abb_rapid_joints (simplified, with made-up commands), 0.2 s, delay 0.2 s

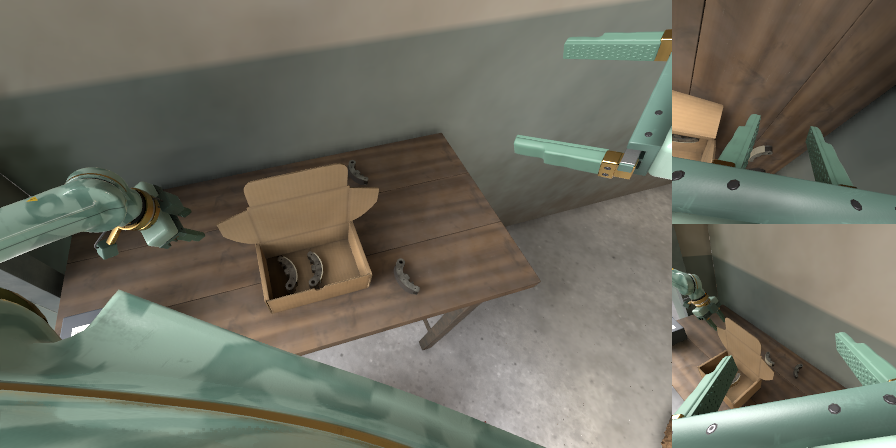R joints 45 49 -31 125 -106 60 -54, 432 -94 478, 35 88 -33, 90 -21 38, 110. L joints -30 64 3 116 63 -57 3, 332 421 126, 43 -9 -90, 58 79 20, 52. Torso joints 500. Base. Head 19 57. Camera 90 23 684, 51 17 -84, 32 -95 0
T_ROB_R: MoveAbsJ [45.4,49.4,-31.4,124.5,-105.6,60.4,-53.7], v10, fine, tool0;
T_ROB_R: g_MoveTo 110.0;
T_ROB_L: MoveAbsJ [-30.5,63.7,2.9,116.0,63.1,-56.6,2.8], v10, fine, tool0;
T_ROB_L: g_MoveTo 52.3;
Set_torso [500.1];
Set_base [0.0,0.0,0.0];
Set_head [18.9,57.3];

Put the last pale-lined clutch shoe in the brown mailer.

T_ROB_R: MoveAbsJ [45.2,49.4,-31.4,124.4,-105.4,60.3,-54.0], v10, fine, tool0;
T_ROB_L: MoveAbsJ [6.4,54.5,-20.3,95.1,81.1,-69.9,-26.1], v800, fine, tool0;
Set_torso [501.2];
Set_base [0.1,0.2,0.0];
